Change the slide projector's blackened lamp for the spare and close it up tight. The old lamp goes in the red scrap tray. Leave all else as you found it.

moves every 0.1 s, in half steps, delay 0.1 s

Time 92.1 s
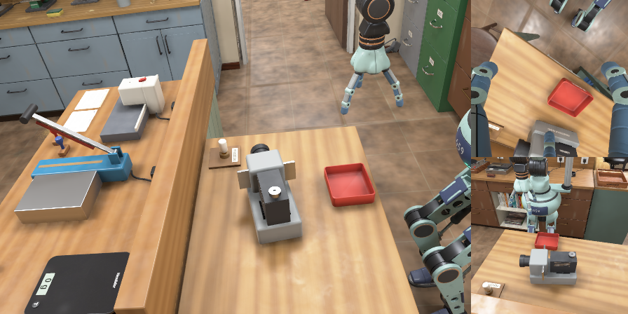C538 R570649488500600499504499400142t500418647i571541647m429541647e641536489

hold
B505502500
B516508500
B529515499
B535518499
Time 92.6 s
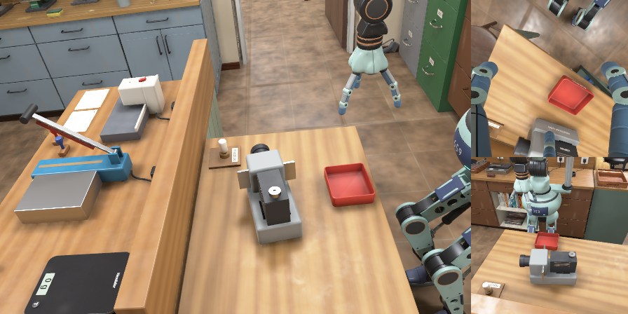C538 R567649487500600499504499400142t500418647i571541647m429541647e639536487

B532516499
B519509500
hold
hold
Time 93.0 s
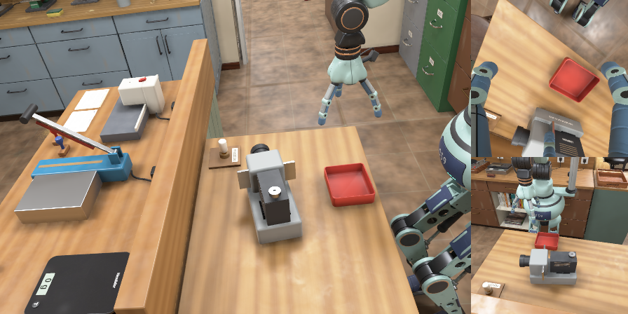C538 R554650480501600500504500400142t500418647i571541647m429541647e626536480

hold
hold
hold
hold
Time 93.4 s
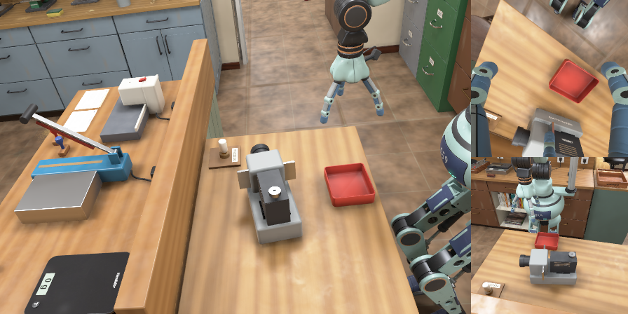C538 R556649481500600499504499400142t500418647i571541647m429541647e627536481

hold
hold
R498496500500504500500t500501500i499500500m501500500
R498474498500528500500t500512500i490494500m510494500
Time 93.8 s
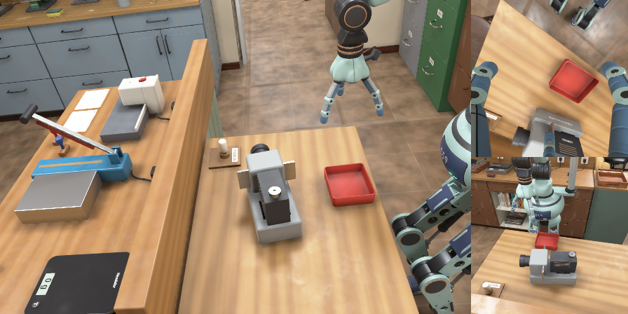C538 R556649481500600499503499400142t500418647i571541647m429541647e627536481

R495450493500558500500
R486436484500584500500t500510499i491495499m509495499
R474434474500598500500t500507499i491495499m509495499
R460444460500606500500t500506500i490495500m510495500
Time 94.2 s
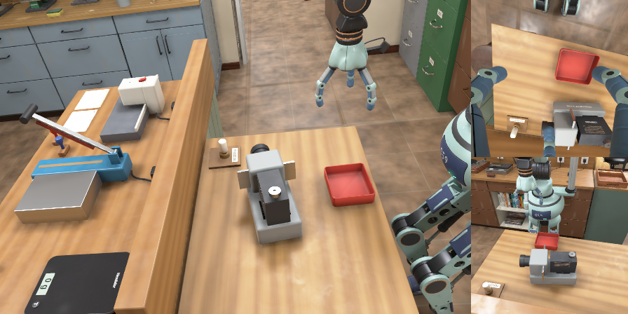C538 R554638478500600500457500410121t500431647i559534647m441534647e630536481

R451460448500608500500t500506500i490494500m510494500
R441476438500608500500t500506500i489494500m511494500
R434486431498608502500t500507500i490494500m510494500
R428494424498608502500t500508500i490494500m510494500
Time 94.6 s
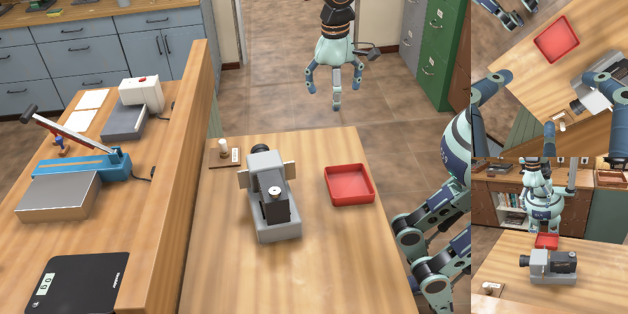C538 R541630464500600500402500478094t500440646i545526647m455526647e621538478

R425498422498608502500t500508500i490494500m510494500
R425498422500608502500t500509500i490494500m510494500
R423498420500608502500t500509500i490494500m510494500
R425498422498606502500t500511500i490494500m510494500
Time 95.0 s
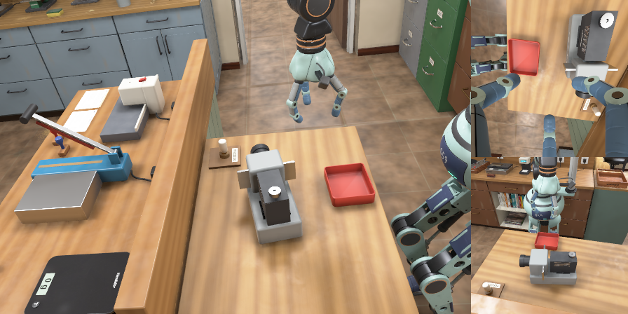C538 R525629446500600501417500555069t500451646i534520647m466519647e605546471

R427500422498608502500t500512500i491495500m509495500
R430506427500608502500t500512500i496497500m504497500
R435516434500608502500t500512500i497498500m503498500
R444530441500610502500t500504499i493496498m507496498
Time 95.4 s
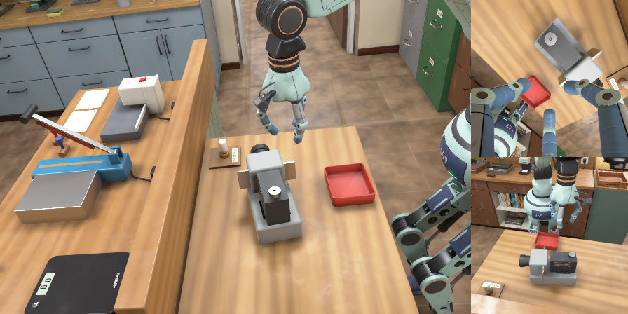C538 R510630430501600501481500598047t500466647i526515647m474515647e590558462

R455544453500608502500t500517494i475486488m525486488
R469560467499606504500t500507498i492496497m508496497
R477572478499604504500t500520493i481489489m519489489
R488570488498590502500t500494503i514508506m486508506
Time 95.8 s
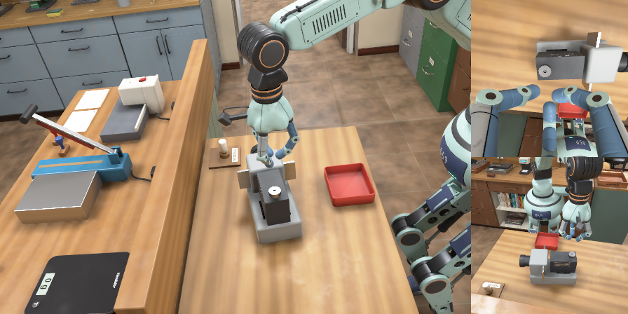C538 R503640423500600501549499587017t500477643i511507641m489506641e583566457

R495560493498570502500t500492504
R498534500500538502500
R500510500
hold
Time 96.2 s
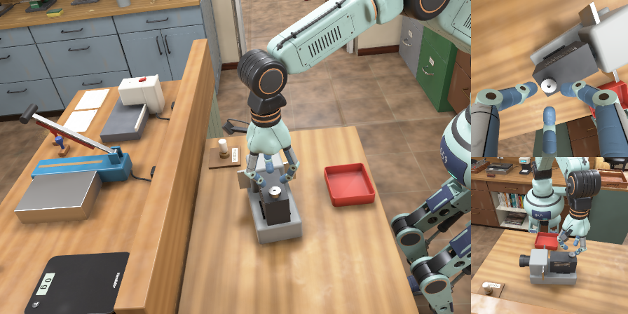C538 R502651421500600500581500559039t500472646i523513646m477513646e580570456

hold
R504520499
R507538497
R503540496
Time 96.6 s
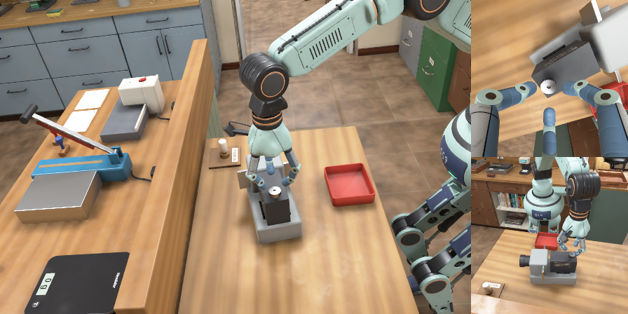C538 R503654421500600500581500559040t500472647i524514646m476514646e580570455

R500534498
R500526500
R500516502
R500508502
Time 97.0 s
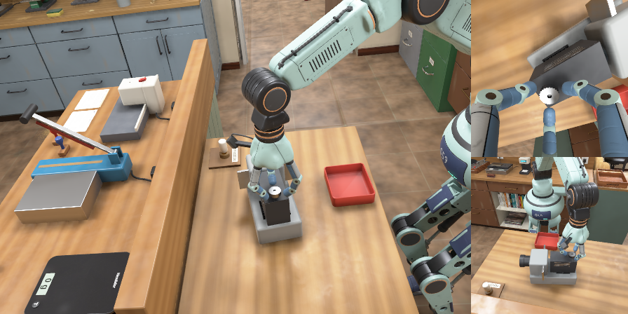C538 R503661421500600500581500559040t500472647i524514646m476514646e579572455

hold
hold
hold
Rt500512500i490494500m510495500
hold
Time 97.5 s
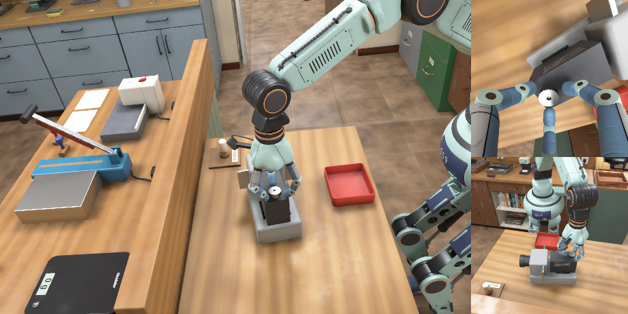C538 R503661421500600500581500559036t500474647i523513647m477513647e579572455

Rt500513500i490494500m510494500
Rt500502499i498499499m502499499
Rt500509494i488493493m511493493
R502502500t500518489i478487485m521487485
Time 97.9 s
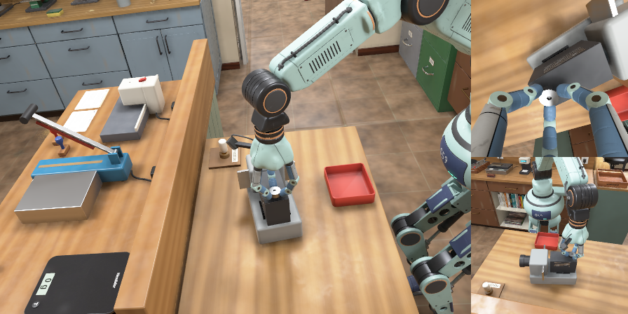C538 R503661421500600500581500559022t500481647i516509646m484510646e579572455

Rt500517491i481489487m518489488
Rt500515492i483490489m516490490
R500500498500478500500
R500504498500438500500i484489490
